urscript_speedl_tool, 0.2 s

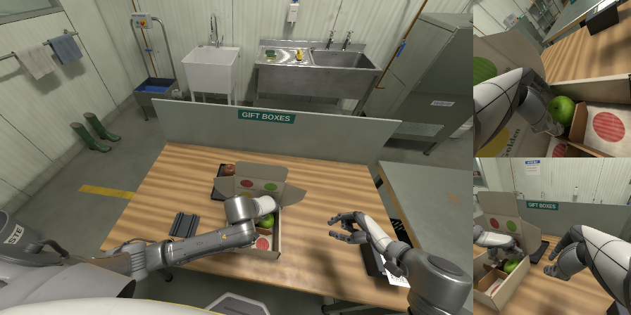R 305 573 229, -55 79 26, 15 -22 96, 6, tips 16 35 135, 17 66 136, 7 47 80, -11 44 71. L 120 697 327, 8 99 13, -86 13 -49, 52, tips 11 -4 134, 17 -96 135, 7 -48 69, -11 -47 60. Camera 779, 0 73 68, 100 0 0

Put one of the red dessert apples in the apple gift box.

speedl(in_tool([0.000, 0.000, 0.000, 0.00, 0.00, 0.00]), a=5) # right
rq_move(241) # right
set_thumb([0.000, 0.000, 0.000]) # right
set_index([0.000, 0.000, 0.000]) # right
set_middle([0.000, 0.000, 0.000]) # right
set_ring([0.000, 0.000, 0.000]) # right
speedl(in_tool([-0.016, 0.019, -0.141, -0.03, 0.01, -0.22]), a=5) # left
rq_move(128) # left
set_thumb([0.000, 0.000, 0.000]) # left
set_index([0.000, 0.000, 0.000]) # left
set_middle([0.000, 0.006, 0.032]) # left
set_ring([0.000, 0.011, 0.027]) # left
